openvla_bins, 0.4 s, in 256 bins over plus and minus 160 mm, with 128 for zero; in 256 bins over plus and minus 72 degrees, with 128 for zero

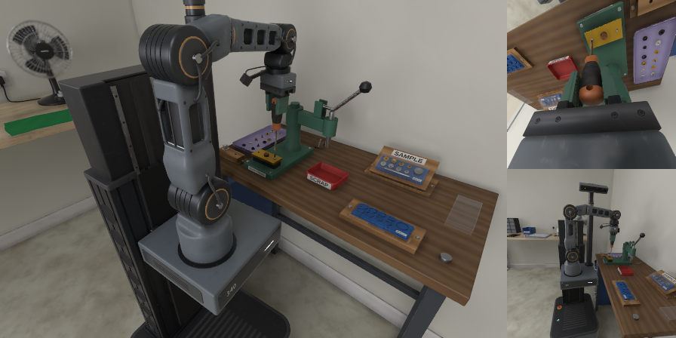R 69 -183 808, 1 85 53, -61 -42 67, 31. Base. Camera 1345, -1 -85 -53

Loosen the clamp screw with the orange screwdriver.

127 124 125 129 181 161 3 128 128 128
